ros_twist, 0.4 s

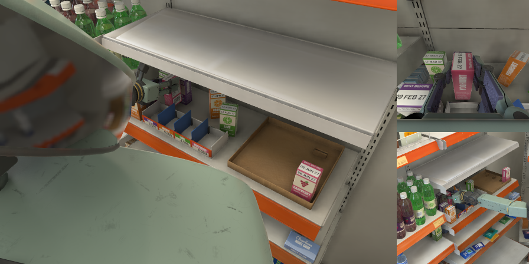R 885 137 882, 87 -40 -28, -41 -91 0, 37. Base. Camera 70 -172 1417, 72 19 -67, 22 -97 -4

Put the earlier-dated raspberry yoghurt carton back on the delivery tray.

twist: {linear: {x: -0.062, y: -0.094, z: 0.035}, angular: {x: -0.08, y: -0.19, z: 0.00}}
gripper: {position: 0.035}
cmd_vel: {linear: {x: 0.000, y: 0.000}, angular: {z: 0.000}}
